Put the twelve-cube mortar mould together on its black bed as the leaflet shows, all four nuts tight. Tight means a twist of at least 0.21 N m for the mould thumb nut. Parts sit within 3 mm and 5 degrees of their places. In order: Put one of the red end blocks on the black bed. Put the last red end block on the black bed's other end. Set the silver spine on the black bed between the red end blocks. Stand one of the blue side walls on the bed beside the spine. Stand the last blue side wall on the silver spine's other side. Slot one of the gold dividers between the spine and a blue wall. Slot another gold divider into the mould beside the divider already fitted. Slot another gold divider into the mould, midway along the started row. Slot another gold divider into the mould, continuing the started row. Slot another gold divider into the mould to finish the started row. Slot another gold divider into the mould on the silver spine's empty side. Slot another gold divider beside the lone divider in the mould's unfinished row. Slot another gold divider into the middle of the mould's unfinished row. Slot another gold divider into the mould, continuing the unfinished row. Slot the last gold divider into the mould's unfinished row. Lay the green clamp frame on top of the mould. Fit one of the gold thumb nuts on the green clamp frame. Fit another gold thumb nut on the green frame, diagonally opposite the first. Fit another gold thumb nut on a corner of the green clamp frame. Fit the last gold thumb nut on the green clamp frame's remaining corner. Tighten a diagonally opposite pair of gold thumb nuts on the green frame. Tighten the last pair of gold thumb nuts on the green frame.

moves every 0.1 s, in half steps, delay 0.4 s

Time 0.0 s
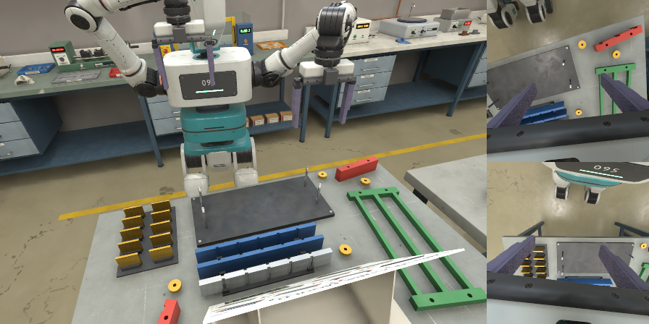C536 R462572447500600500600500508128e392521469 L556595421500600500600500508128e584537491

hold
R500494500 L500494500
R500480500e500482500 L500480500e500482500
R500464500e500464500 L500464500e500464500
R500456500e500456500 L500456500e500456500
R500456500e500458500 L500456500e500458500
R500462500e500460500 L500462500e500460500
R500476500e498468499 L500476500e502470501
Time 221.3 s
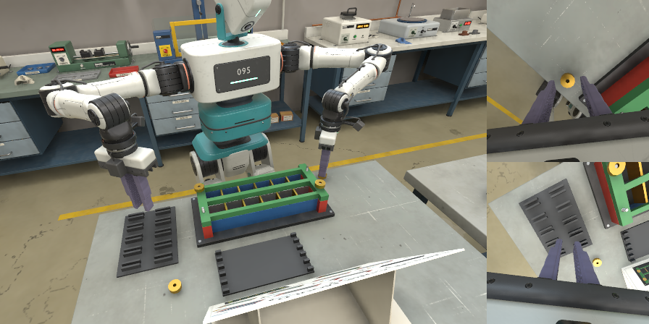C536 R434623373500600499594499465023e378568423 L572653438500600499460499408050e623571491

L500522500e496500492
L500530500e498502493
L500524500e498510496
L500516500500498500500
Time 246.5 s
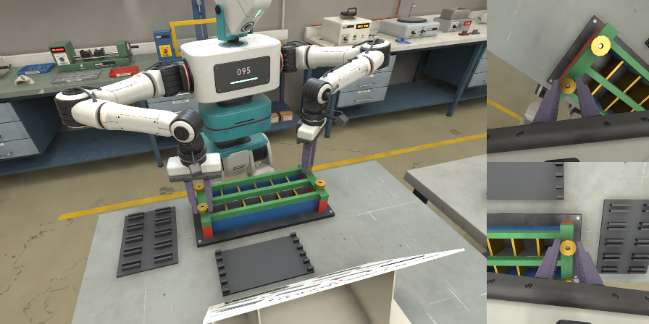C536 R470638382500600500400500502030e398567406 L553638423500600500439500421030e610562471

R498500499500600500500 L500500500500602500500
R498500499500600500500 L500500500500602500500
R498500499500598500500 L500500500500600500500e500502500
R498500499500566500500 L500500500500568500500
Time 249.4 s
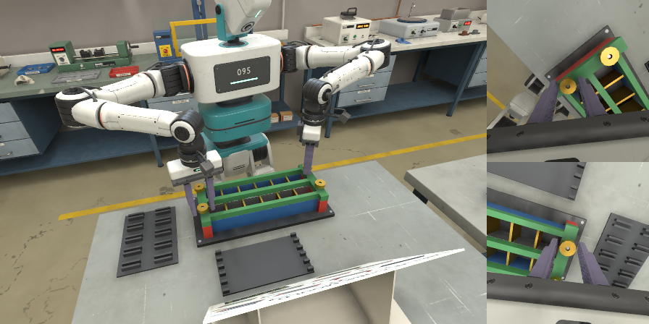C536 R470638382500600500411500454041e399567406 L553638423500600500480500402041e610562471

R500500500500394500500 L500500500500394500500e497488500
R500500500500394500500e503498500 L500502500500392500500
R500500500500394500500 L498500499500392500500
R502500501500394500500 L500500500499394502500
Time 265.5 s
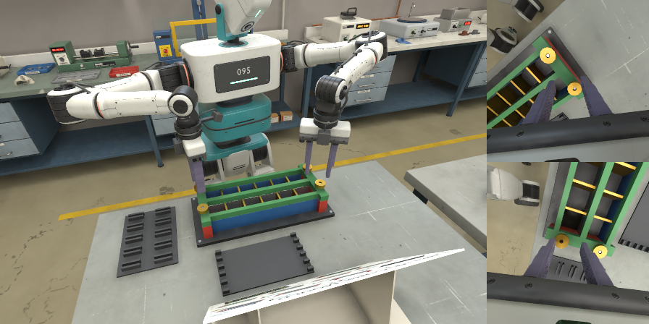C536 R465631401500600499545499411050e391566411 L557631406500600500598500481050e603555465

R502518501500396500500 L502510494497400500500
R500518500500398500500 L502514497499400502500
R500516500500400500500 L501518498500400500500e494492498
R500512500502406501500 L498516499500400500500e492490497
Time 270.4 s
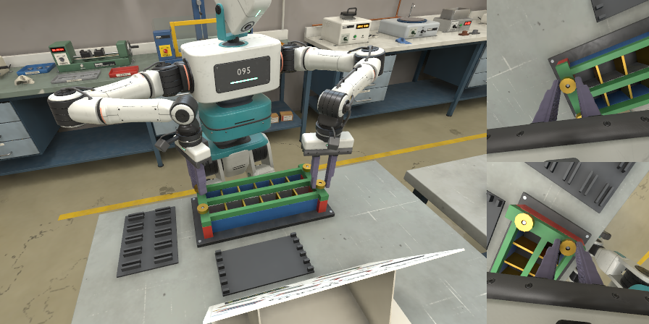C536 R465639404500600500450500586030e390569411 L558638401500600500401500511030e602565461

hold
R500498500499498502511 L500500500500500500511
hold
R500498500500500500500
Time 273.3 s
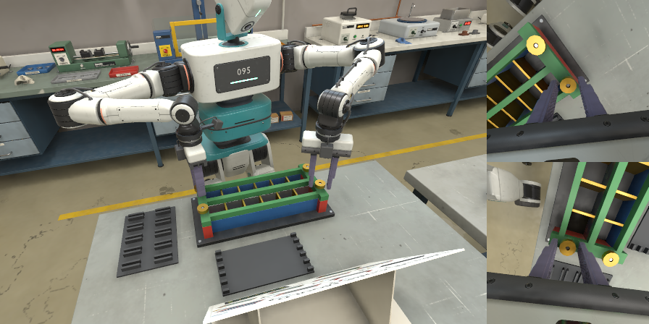C536 R465639404500600500545500411041e390570411 L557638401500600500599500483041e601559462

R500498500500394500500 L500500500500394500500e496486502
R500500500500394500500 L500500500499394502500
R500500500499394502500 L500498500499394502500
R500500500499394502500e501496498 L500500500500394500500e493484500
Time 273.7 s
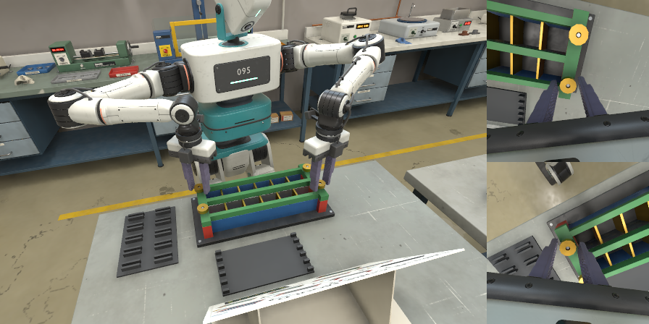C536 R465639404500600500596500473041e390570411 L558638401500600499579500561041e600557462

R500500500500394500500 L500502500500394500500
R500500500500394500500 L500500500500394500500e493482500
R500500500500410500500 L502500501500410500500
R500500500500452500500 L501498498500452500500
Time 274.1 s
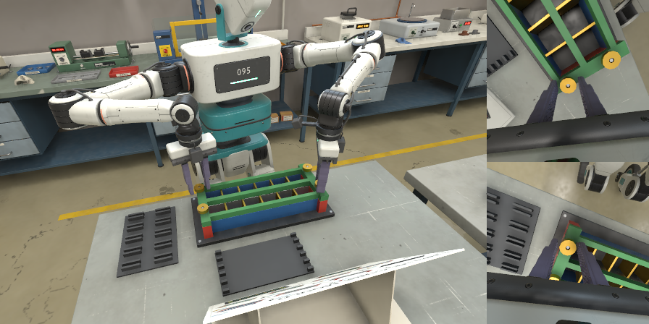C536 R465638404500600500586500552041e390571411 L558638401500600499509501600041e600554462

hold
hold
R500500500500500500460 L499500502500500500460
hold
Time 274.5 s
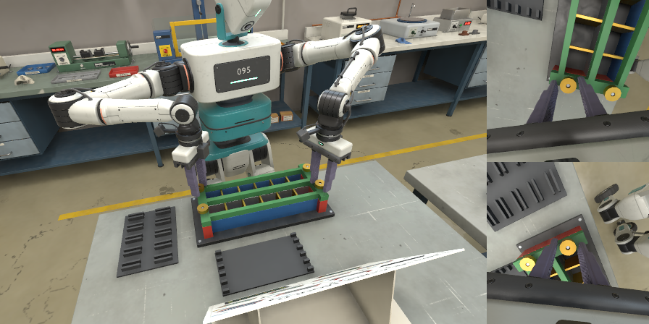C536 R465638404500600500531500595041e390570411 L558638401501600500442501582041e598550461

hold
hold
hold
hold
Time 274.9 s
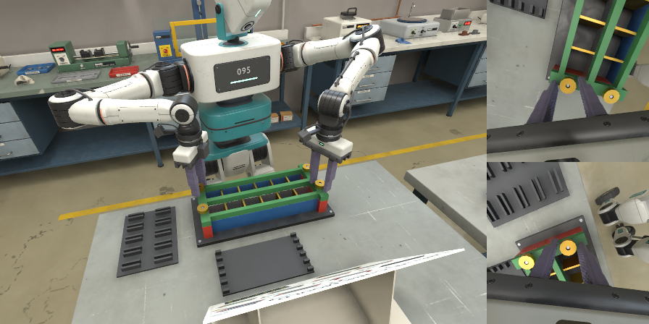C536 R465638404500600500529500596041e390570411 L558638401500600500440500580041e598550461

R500500500499504502500 L500500500500504500500
R500500500500538500500 L500500500500538500500
R500500500500580500500 L500500500500580500500
R500500500500602500500 L500500500500602500500e506512502
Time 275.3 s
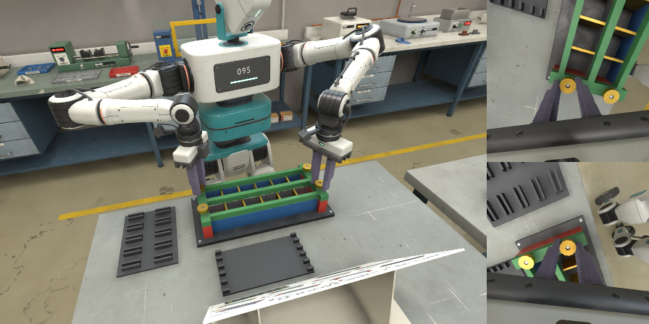C536 R465638404500600500530500596030e390570411 L558638401500600500441500580030e598550461

R500500500500606500500e503494500 L498500499500606500500
R500500500500606500500 L498500499500606500500
R500500500500606500500 L498500499500606500500
R500500500500606500500 L498500499500606500500e504510501
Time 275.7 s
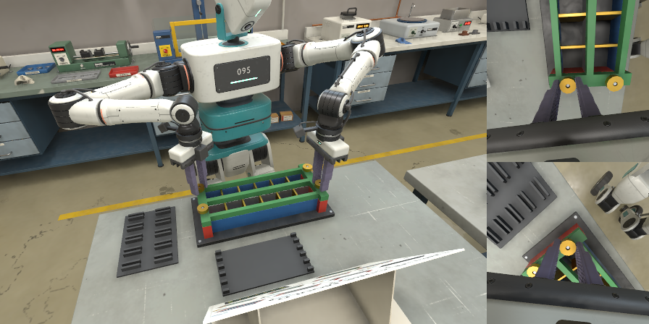C536 R465638404500600500565500576030e390570411 L558638401500600500478501597030e599552462

R500500500500606500500 L498500499500606500500
R500500500500608500500 L498500499500606500500
R500500500500608500500e500494500 L498500499500606500500e503510500
R500500500500606500500 L498500499500608500500
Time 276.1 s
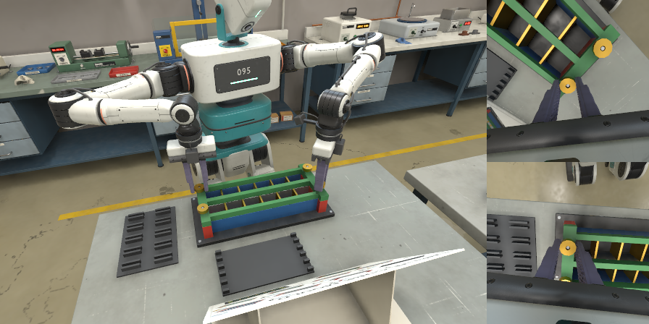C536 R465638404500600500600500504030e390570411 L558638401500600499556500583030e600555462

R500500500500606500500 L498500499500608500500
R501500498500606500500 L498500499500606500500e501508498
R501500498500606500500 L500500500500606500500
R501500498500608500500 L500500500500606500500
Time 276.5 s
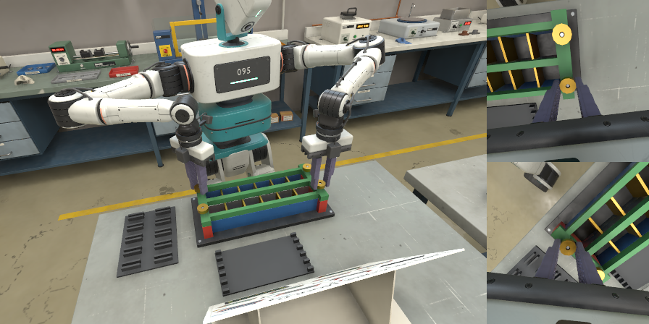C536 R465639404500600500571500429030e390570411 L558638401500600499599500516030e601558462

R501500498500608500500e501496498 L500500500500606500500e500504500
R501500498500606500500 L500500500500606500500
R501500498500606500500 L500500500500606500500
R501500498500606500500 L500500500500606500500e500510497
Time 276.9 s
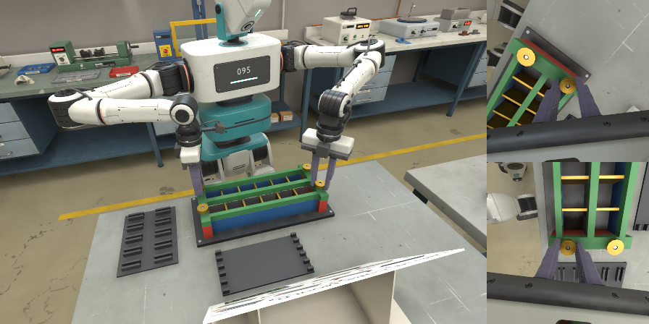C536 R465639404500600500496500400030e390570411 L558638401500600500578500438030e602560462

R501500498500606500500 L500500500500608500500
R501500498500608500500e500494500 L500500500498608499500e502502501
R501500498500608500500 L500500500498606499500
R501500498500606500500 L500500500500606500500
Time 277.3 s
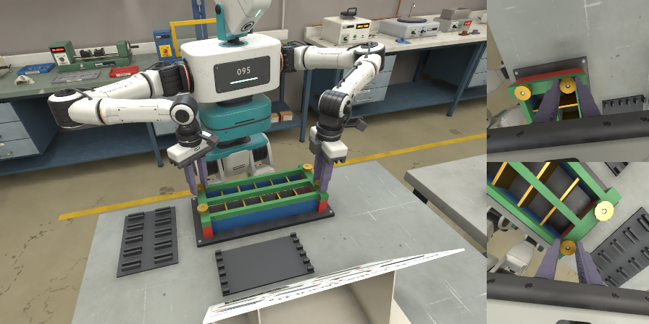C536 R465639404500600500424500435030e390570411 L558638401500600500508500400030e602562462

R501500498500606500500 L500500500500606500500e502504501
R500500497500606500500 L500500500500606500500
R500500497500608500500e503494500 L500500500500606500500
R498500499500608500500 L500500500500606500500
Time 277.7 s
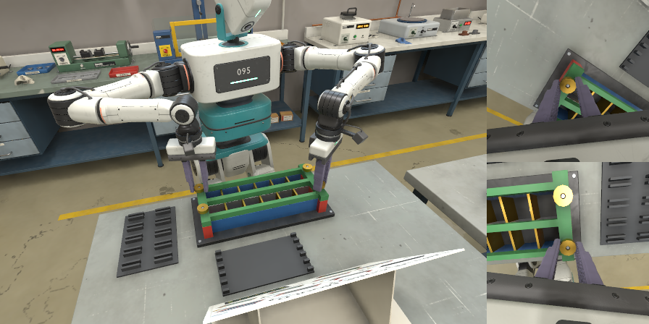C536 R465639404500600500401500511030e390569411 L558638401500600500433500426030e602564461

R498500499500604500500 L500500500500604500500
R498500499500570500500 L500500500500570500500e500500500
R500500500500526500500 L500500500500526500500
hold
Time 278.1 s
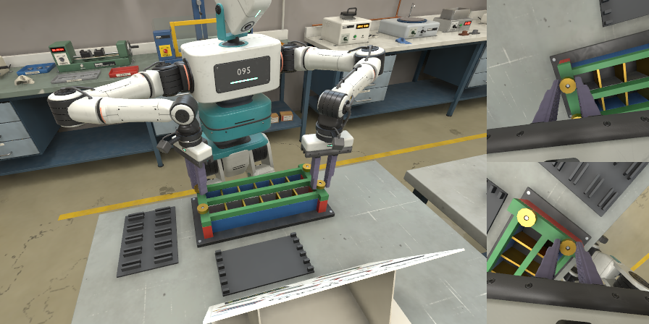C536 R465639404500600500441500581030e390569412 L558638401500600500400500499030e602565461

hold
R498500499500500500511 L500500500500500500511
hold
hold
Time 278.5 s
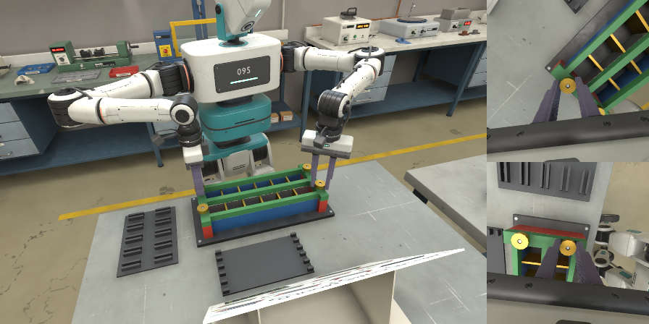C536 R465639404500600500479500598030e390569411 L558638401500600500408500539030e602566461

hold
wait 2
R502500501500482500500 L500500500500484500500
R502500501500442500500 L500500500500442500500
R500500500500410500500e503496500 L500500500500408500500
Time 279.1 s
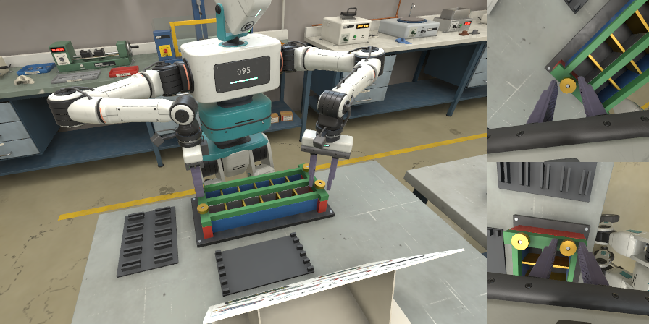C536 R465639404500600500479500598041e390569412 L558638401500600500408500540041e602566461

R500500500500398500500 L500500500500398500500
R500500500500396500500 L500500500500396500500e497492498
R500500500500396500500 L500500500500396500500
R500500500500396500500 L500500500500396500500e499488502
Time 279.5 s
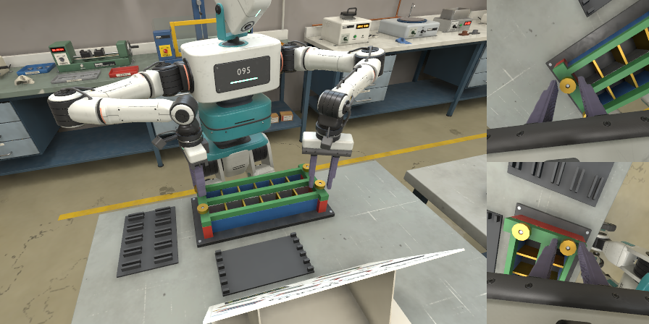C536 R465639404500600500451500587041e390569411 L558638401500600500401500511041e602566461

R500500500500394500500 L500502500500396500500
R500500500500394500500e500496500 L500500500500396500500
R500500500500396500500 L500498500500396500500
R500500500500396500500 L500500500500396500500
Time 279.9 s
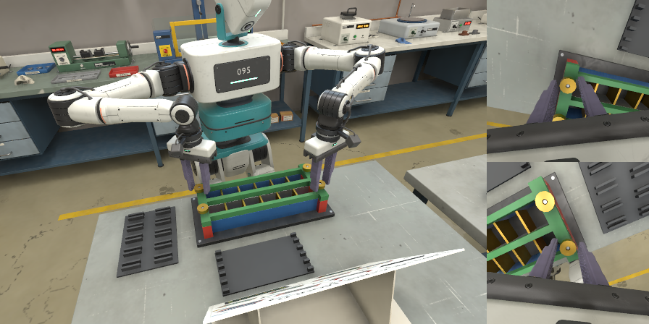C536 R465639404500600500403500525041e390569411 L558638401500600500423500436041e602565461

R500500500500396500500 L500502500500396500500e499490502
R500500500500396500500 L498500499500396500500
R500500500500396500500e500500500 L497498500500396500500
R500500500500396500500 L500500500500396500500
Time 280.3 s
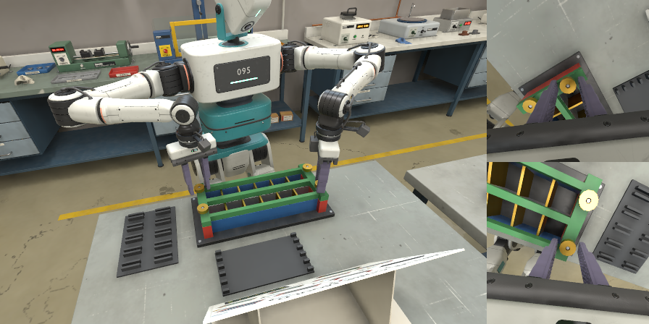C536 R465639404500600500415500447041e390569411 L558638401500600500493500400041e602563462

R501500498500396500500 L500500500500396500500e499490502
R500500500500396500500 L500500500500396500500
R500500500500396500500e499496502 L500500500500396503500e499488502
R500500500500396500500 L500500500500396503500
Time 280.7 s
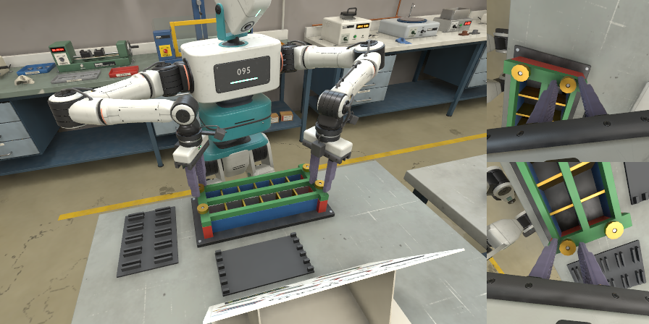C536 R465639404500600500479500402041e390570411 L557638401500600500567499426041e601561461

R502500501500396500500 L501498498500396500500
R499502502502396501500 L500500500500396500500
R500500500502396501500 L500500500500396500500e496488499
R500500500500396500500 L500500500500396500500
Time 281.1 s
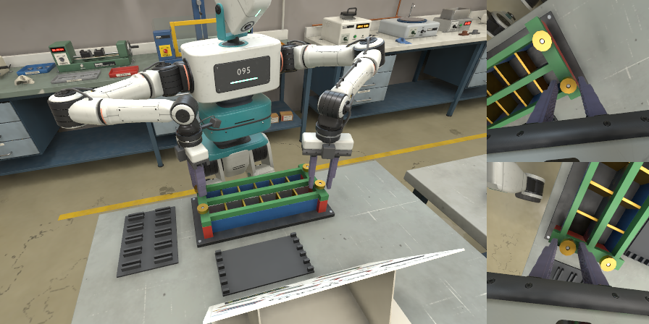C536 R465639404500600499556499417041e390570411 L557638401500600499600500497041e601559462

R500500500500396500500e500496500 L500500500500396500500e494484501
R500500500500396500500 L500500500500396500500
R500500500500396500500 L500500500500396500500
R498500499499412502500 L500500500499412502500e497490500
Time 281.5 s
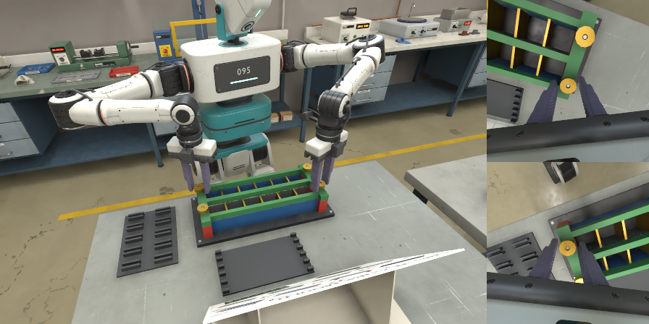C536 R465639404500600500599500483041e390570411 L558638401500600499572500570041e600557462

R500500500499454502500 L500500500499454502500
R500500500500488500500 L500500500500488500500
R500500500
L500500500500500500500
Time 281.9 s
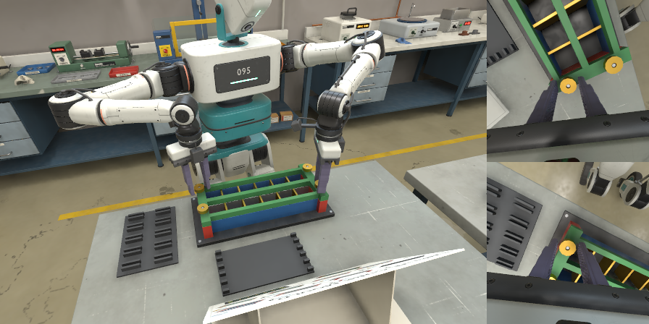C536 R465639404500600500582500558041e390570411 L557639401500600499501501600041e599554461

hold
hold
R500500500500500500460 L500500500500500500460
hold
hold
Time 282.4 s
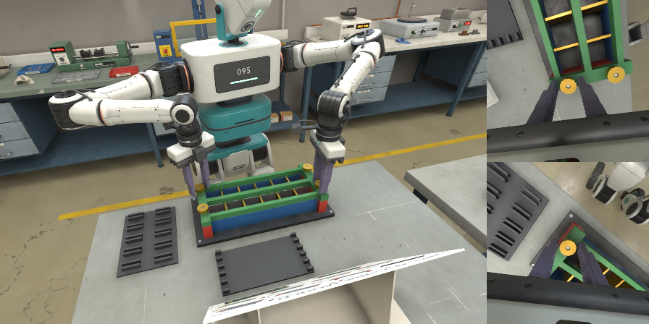C536 R465639404500600500574500567041e390571411 L557639401500600499488501599041e599553462

hold
hold
hold
R500500500500516500500
R500500500500554500500
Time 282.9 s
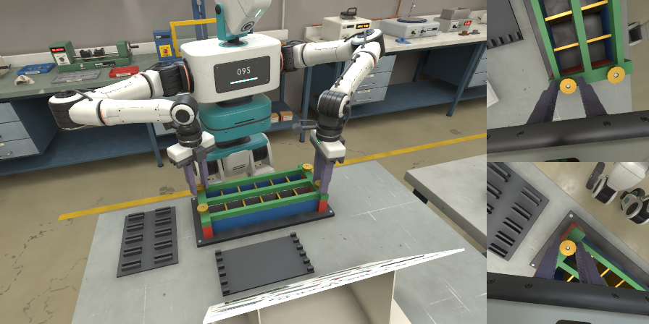C536 R465639404500600499574500567030e390570411 L558639401500600499488501599037e599553462

R500500500500586500500e500494500 L501500498500516500500
R500500500500598500500 L501500498500556500500
R500500500500598500500 L501500498500588500500e504508501
R500500500500598500500 L501500498500600500500
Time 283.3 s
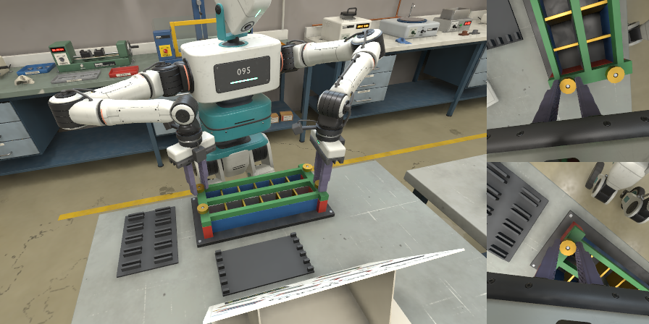C536 R465639404500600500577500564030e390571411 L557639401500600499488501599030e599553462

R500500500500600500500 L501500498500602500500
R500500500500600500500 L501500498500602500500e503510500
R502500501498598499500 L501500498500602500500
R502500501498598499500e496494502 L501500498500602500500
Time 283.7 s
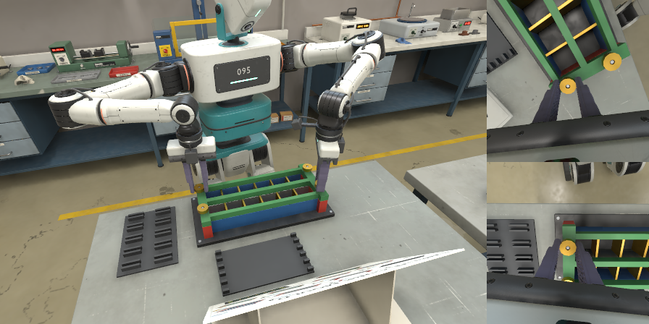C536 R465639404500600500600500498030e390570411 L557639401500600499526501597030e600554462

R503500500498598499500 L500500497500602500500
R503500500498598499500 L500500497500602500500e500510497
R501500498500598497500 L500500497498602499500
R501500498498600499500 L498500499498602499500
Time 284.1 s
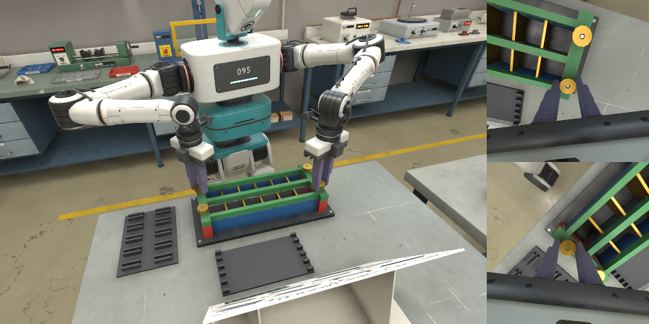C536 R465639404500600500571500430030e390570411 L558639402500600500586500550030e601557462

R501500498498600499500e500496500 L498500499500602500500e502506501
R501500498498598499500 L498500499500600500500
R501500498498598499500 L498500499500600500500
R501500498498600499500 L498500499500602500500e502504501
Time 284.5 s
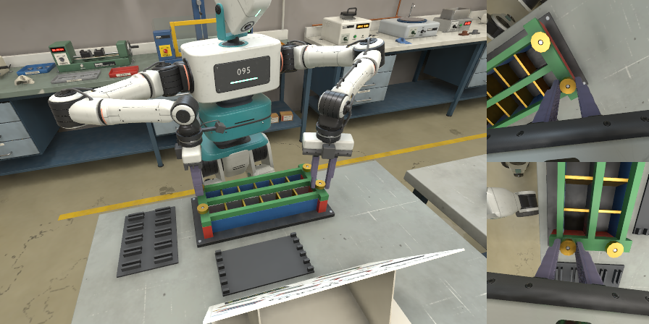C536 R465639404500600500503500400030e390570411 L558639402500600500597500475030e601560462

R501500498498600499500 L498500499500602500500
R501500498498598499500e499494502 L498500499500600500500
R501500498498598499500 L498500499500600500500
R501500498498598499500 L497500500500600500500e502504501
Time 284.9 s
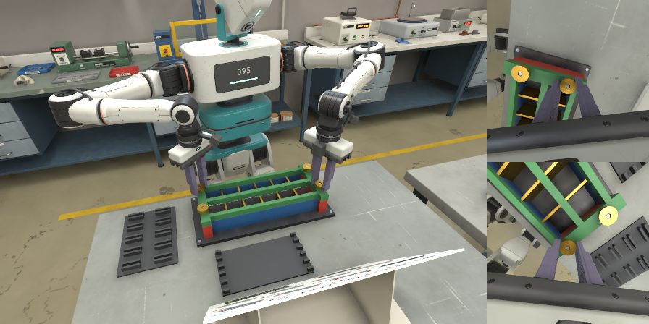C536 R465639404500600500433500426030e390570411 L558639402500600500551500414030e602562461

R501500498500598500500 L497500500500602500500
R501500498500600500500 L499500502500602500500
R500500497500590500500 L499500502500592500500e503504502
R500500497500566500500 L499500502500568500500
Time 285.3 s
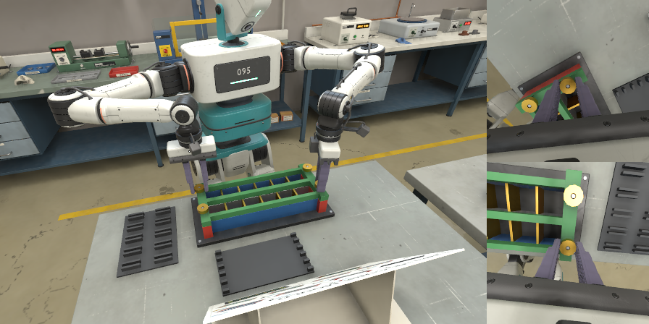C536 R465639404500600500400500493030e390569411 L558639401500600500476500403030e602564461

R498500499499550502500 L499500502500548500500
R498500499499544502500 L499500502500542500500
R498500499500542500500e499492502 L499500502500542500500
R498500499500542500500 L499500502500542500500
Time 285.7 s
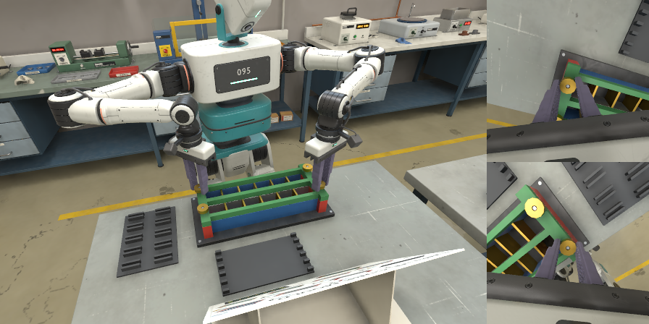C536 R465639404500600500421500561030e390570411 L558639401500600500416500445030e602565461

R498500499500536500500 L500500500500536500500
L500500500502520501500
R500500500500506500500
hold
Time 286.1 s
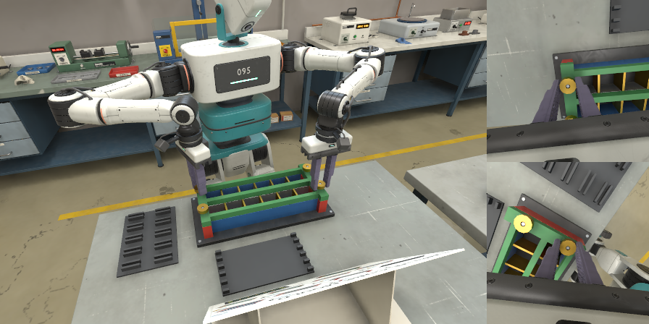C536 R465639404500600500447500585030e390569411 L558639401500600499403500477030e602565462

hold
L500500500500518500500e498494499
L500500500500532500500
L500500500500526500500
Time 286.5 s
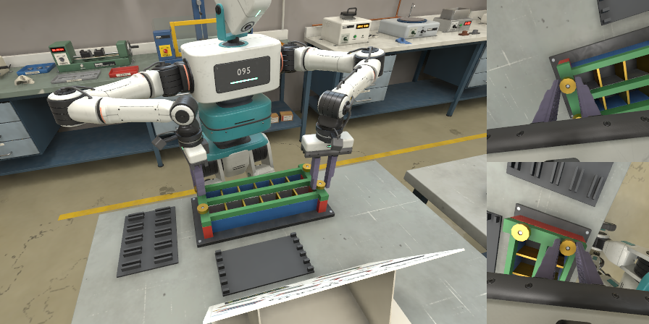C536 R465639404500600500460500592030e390569412 L558639401500600500400500492030e602566461

hold
hold
R500500500500502500520 L500500500500502500519
hold
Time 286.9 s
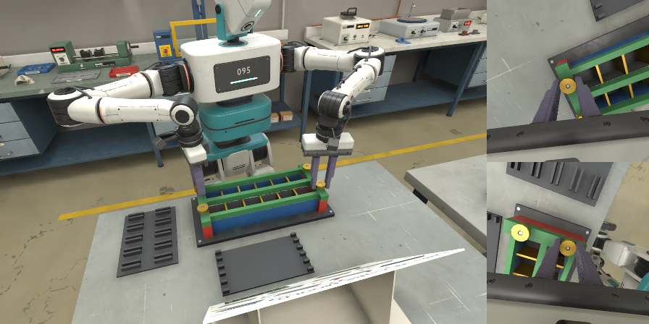C536 R465639404500600500460500592030e390569411 L558639401500600500400500505030e602565461

hold
hold
hold
hold
L500498500
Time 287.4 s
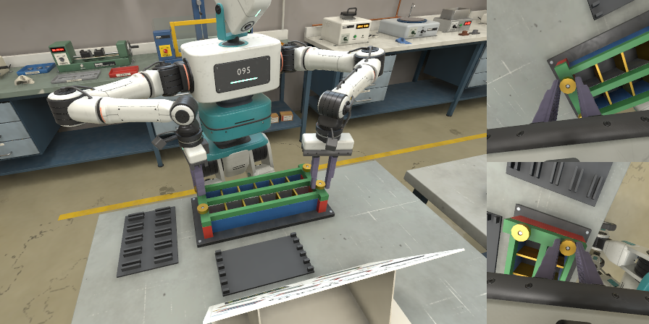C536 R465639404500600500461500592030e390569411 L558639401500600500400500507034e602566461

R500492500 L500492500
R500482500 L500482500
R498464499 L502464501
R495448496 L505448504
